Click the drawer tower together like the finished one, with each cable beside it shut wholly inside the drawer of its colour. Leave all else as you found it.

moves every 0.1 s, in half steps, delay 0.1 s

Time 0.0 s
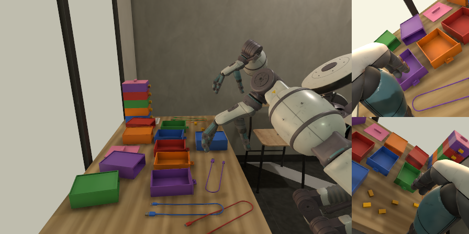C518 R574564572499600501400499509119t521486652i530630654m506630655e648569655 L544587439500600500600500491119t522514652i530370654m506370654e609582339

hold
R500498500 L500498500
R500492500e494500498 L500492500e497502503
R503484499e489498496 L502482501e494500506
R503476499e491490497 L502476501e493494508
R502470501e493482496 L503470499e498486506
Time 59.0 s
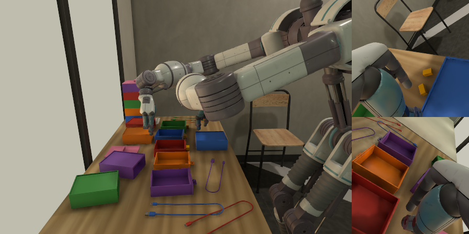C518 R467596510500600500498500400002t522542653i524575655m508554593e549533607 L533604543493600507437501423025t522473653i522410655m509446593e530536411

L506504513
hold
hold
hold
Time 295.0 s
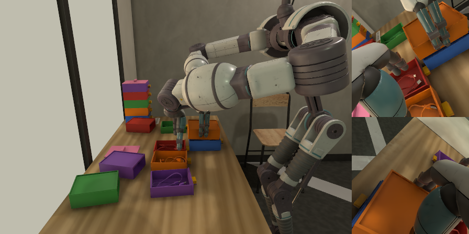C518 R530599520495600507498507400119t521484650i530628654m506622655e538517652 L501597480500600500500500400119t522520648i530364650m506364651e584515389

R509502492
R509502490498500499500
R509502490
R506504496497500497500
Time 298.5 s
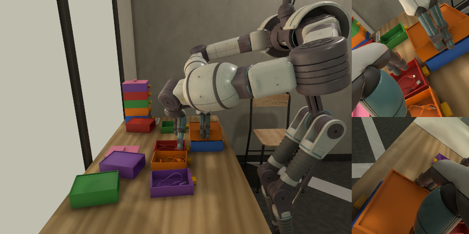C518 R532601518500600502497502400119t522483649i529632652m505621654e540520652 L502597480500600500500500400119t522520648i530364650m506364651e584515389

R497500508
R498490506
R499482504
R499484502
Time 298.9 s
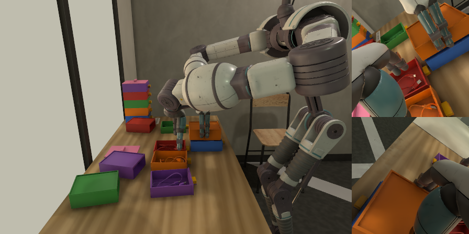C518 R532600519500600502497502400119t522483649i530631653m505620654e540520654 L501597480500600500500500400119t522520648i530364650m506364651e584515389

R500494500
R501500498
hold
hold
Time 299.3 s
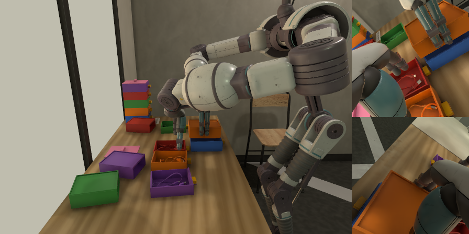C518 R531598519500600501497501400119t522483649i530631653m505620654e540519654 L501596480500600500500500400119t522520648i530364650m506364651e584515389

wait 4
R500502500
hold
hold
hold
R500484500
R499470504e498476506
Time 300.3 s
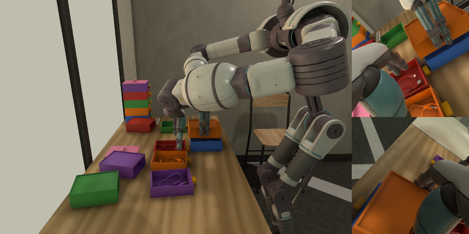C518 R531598519500600501497501400119t522483649i530631653m505620654e540519654 L501597480500600500500500400119t522520648i530364650m506364651e584515389

R495468522
R492478542
R484486566
R479488584498498499500
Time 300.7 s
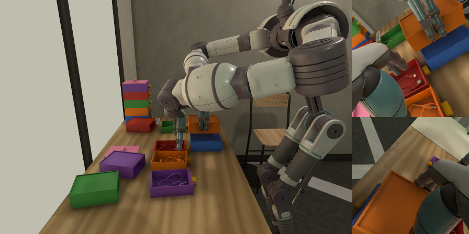C518 R530593523500600502497502400119t522483649i530631653m505620654e542514659 L501597480500600500500500400119t522520648i530364650m506364651e584515389

R477492594e551480576
R479492596e553480575
R477492594e553484568
R479494588501500498500e553490562
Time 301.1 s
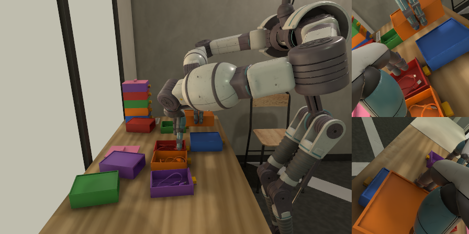C518 R526590542500600500498500400119t522483649i530631653m505620654e552511674 L501597480500600500500500400119t522520648i530364650m506364651e584514389

R480492573e545490549
R485494558498500499500e535492535
R492498531
R497500509
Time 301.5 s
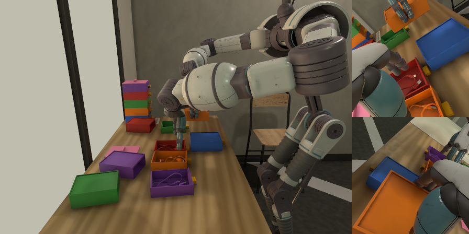C518 R522589558500600499498499400119t522483649i530631653m505620654e562509685 L501597480500600500500500400119t522520648i530364650m506364651e584515389

hold
R500500500503500499500
hold
hold
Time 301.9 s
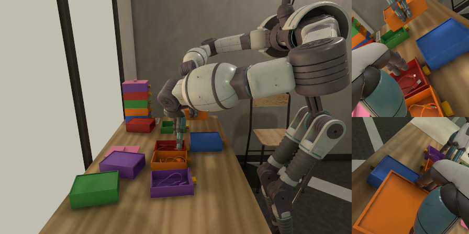C518 R521589559500600499498499400119t522483649i530631653m505620654e562509686 L501597480500600500500500400119t522520648i530364650m506364651e584515389

R506504475
R514508446499500502500
R519510422
R523510413499500504500e452510446
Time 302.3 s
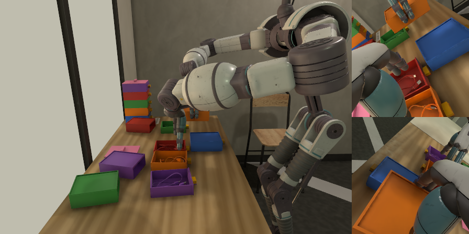C518 R523589554500600500498500400119t522483649i530631653m505620654e559510682 L501597480500600500500500400119t522520648i530364650m506364651e584515389

R524510409e450510441
R523510411e452516436
R523510411497500503500e454522434
R523510411e458522436
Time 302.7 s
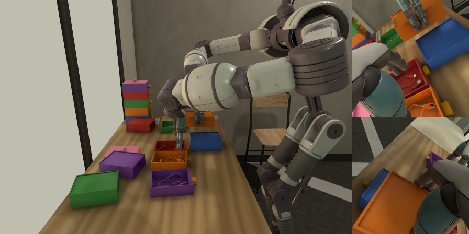C518 R527592536499600499498499400119t522483649i530631653m505620654e549513670 L501597480500600500500500400119t522520648i530364650m506364651e584515389

R521514423e465524440
R516514438e475524449
R510522463e487524468
R506530483497500501500e496524486
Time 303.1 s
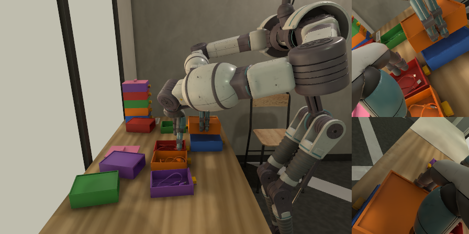C518 R532594519498600498498498400119t522483649i530631653m505620654e541517657 L501597480500600500500500400119t522520648i530364650m506364651e584515389

R501526498e503516497
R500518500
R500510500
R504512501
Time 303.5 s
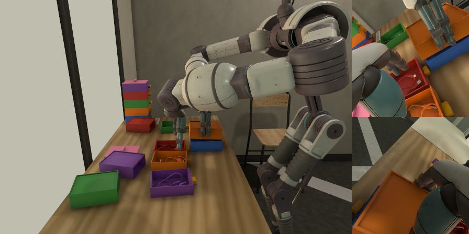C518 R532599517497600497498497400119t522483649i530631653m505620654e541520655 L501596480500600500500500400119t522520648i530364650m506364651e584514389

R505506504
R506504508
R510504509
R510504509502500501500
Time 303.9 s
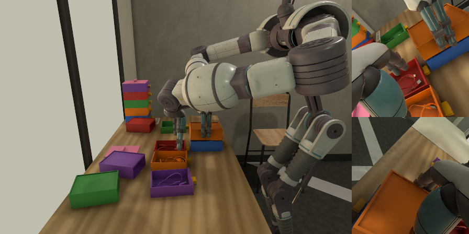C518 R533601518497600498498498400119t522483649i530631653m506620655e542522655 L501597480500600500500500400119t522520648i530364650m506364651e584514389

R504504506503500497500
R499506502504500495500
R496508499504500495500
R497508497504500495500
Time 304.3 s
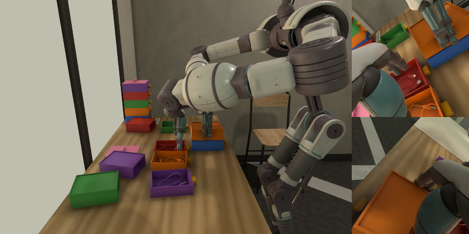C518 R534601519499600500498500400119t522483649i530631653m506620654e541521655 L501597480500600500500500400119t522520648i530364650m506364651e584514389

R497508497503500497500
R495508496t500512503i499491503m501496500
R495508496501500498500
R495508496
